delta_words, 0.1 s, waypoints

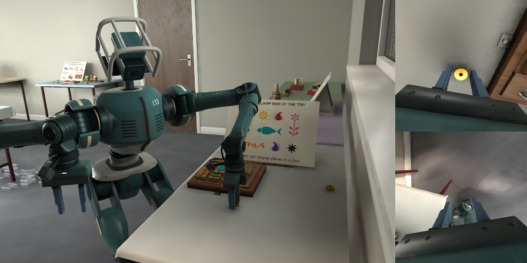R -339 412 745, -1 100 0, -99 -1 -12, 46. L 104 565 1014, -1 100 0, 39 1 92, 42. Base. Camera 580, -1 29 96, 100 4 0

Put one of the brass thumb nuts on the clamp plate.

R right 0 tipaway 0 L right 0 cw 1 close 25 B500500500
